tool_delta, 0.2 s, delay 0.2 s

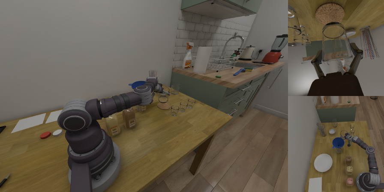R 130 292 591, 45 58 68, -85 5 53, 76. Camera 1155, 0 47 88, 100 0 0

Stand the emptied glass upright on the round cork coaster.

R535499526501500508484
